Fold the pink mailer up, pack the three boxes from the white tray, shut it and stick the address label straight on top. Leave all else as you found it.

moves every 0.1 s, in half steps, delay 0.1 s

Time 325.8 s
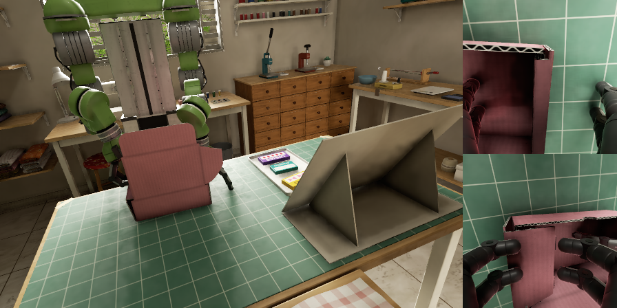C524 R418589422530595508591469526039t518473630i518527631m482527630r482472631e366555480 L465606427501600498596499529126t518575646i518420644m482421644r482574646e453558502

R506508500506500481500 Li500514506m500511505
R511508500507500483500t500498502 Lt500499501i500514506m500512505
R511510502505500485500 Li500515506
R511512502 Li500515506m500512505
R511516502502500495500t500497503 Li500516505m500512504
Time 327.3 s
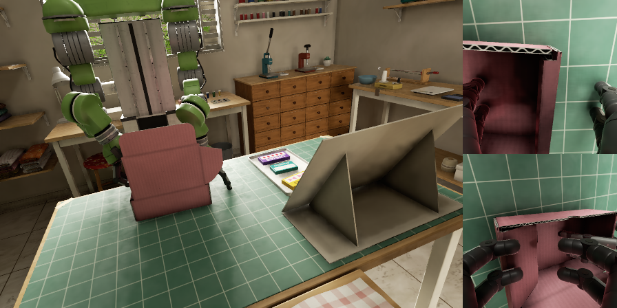C524 R421588423541590512587457525039t519472630i518527631m482527630r482472631e365558479 L464606427500600498596500530126t518574647i518424646m482426646r482574646e453558502

Rr500499501
Lm500512505
Li500519506
Lt501499500
Li500520506
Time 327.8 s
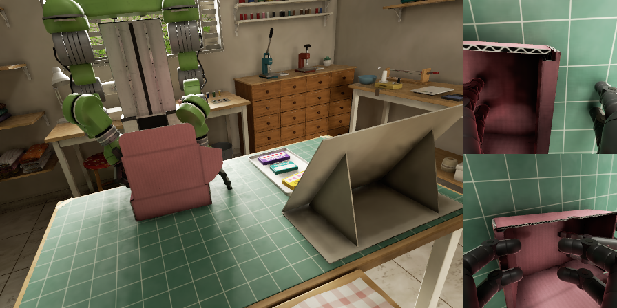C524 R422588423542590512587457525038t519473631i518527631m482527630r482472631e365558480 L464606427500600498596500530126t518574647i518424646m482425647r482574646e453558502

R504520501t499497503 Lm500513504
R507524502501500497500
R507530502500500500500 Li500521506
R509532501500500500500r500500499
R508536499500498500500t500496503
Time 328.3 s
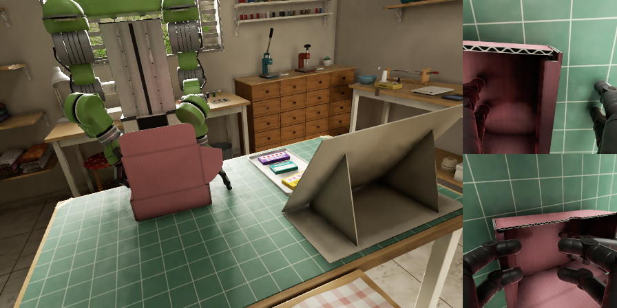C524 R422589423540591511588459525038t518473631i518527631m482527630r482472631e365558480 L464606427500600498595500530126t519574647i518425646m482426647r482574646e453558502

R508538499499498498500
R508538499501500497500
Rt500495505r500499501
R507536502502498493500t500494505 Li500521506m500511503
hold
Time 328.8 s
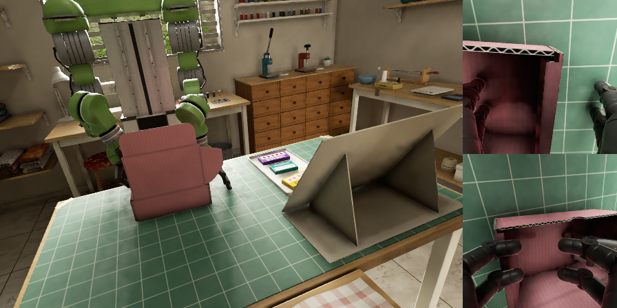C524 R422589423536593510589462525038t518473629i518527631m482527630r482473630e366558479 L464606427500600498595500530126t519573647i518425646m482427647r482574646e453558502

hold
R502524499t500494506
R500512500r500499501
R497498499 L505534509i500522506
R490488497 Lt499501500
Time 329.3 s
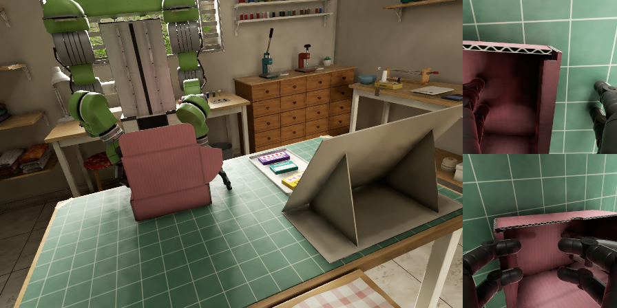C524 R422589423536593510589462525039t518473631i518527631m482527630r482472631e366558479 L464606427500600498595501530126t519573647i518425646m482426646r482574646e453558502

R471486491r500501500
R454490485t500498500 L504532511i500523506
R442498480503500490500t500502498 Li500524506
R440510481505500485500t500504496
R457528486503500486500 Li500524507m500512505
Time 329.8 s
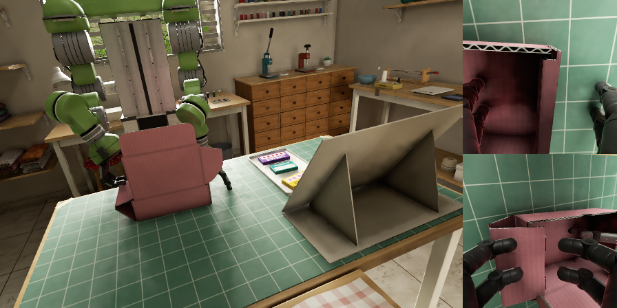C524 R411586420542590512586456525043t518469634i518527631m482527630r482472631e362557480 L464606427500600498596500529126t518575647i518425646m482426646r482574646e453558502

R476540494503500490500t500503498 Li500524507
R490530497502500495500 Li500524507
Li500525507
Rr500499500 Lm500511504
Rr500498501
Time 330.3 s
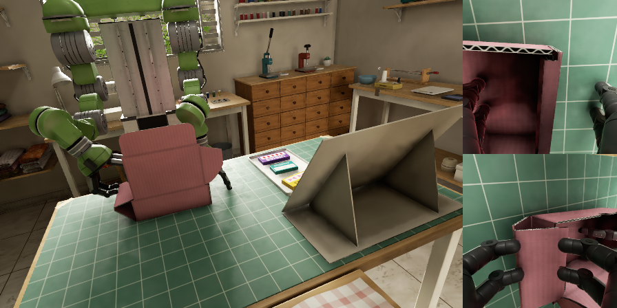C524 R406592418548587514583450524039t518472630i518527631m482527630r482474630e359560481 L464606427500600498596500529126t518575647i518425646m482427647r482574646e453558502

hold
R495504498501502497500
R486506497502504493500r500497501 Lm500511503
R490512497503504490500
R502516499503502490500r500499500 Lm500511503
R518512504r500501500 Li500526507m500510503
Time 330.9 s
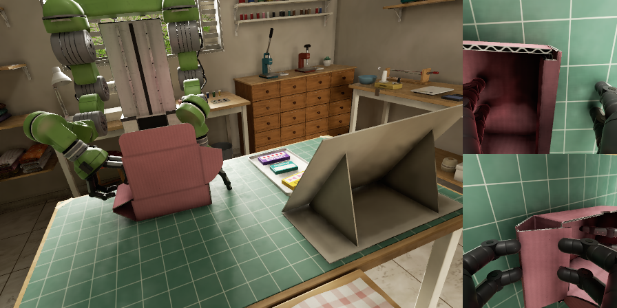C524 R404593418553584514581445521038t518473630i518527631m482527630r482471631e358561482 L464606427500600498596500529126t518575647i518425646m482426647r482574646e453558502

R535506509
R546502511t500497503
R552504513t500495506
R551510511500500500500t500493507 Li500524506m500508503
R544510510499498504500t500494506
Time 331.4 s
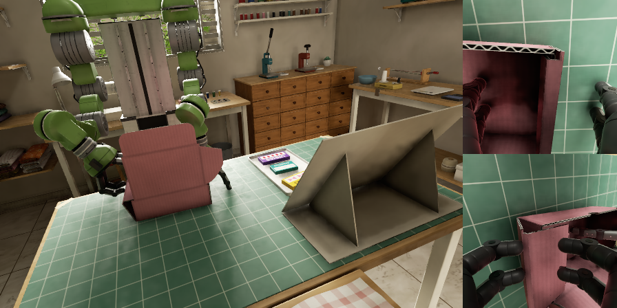C524 R412593420553583514581445521038t518473630i518527631m482528630r482473630e359561482 L464606427500600499596500529126t518575647i518426647m482427647r482574646e453558502

R528502507495500517500
R517506505493500528500t500499500
R511510502491500535500t500501499 Li500526507
R509512501489500536500t500502499
R509512501489500536500t500502499 Lm500508503
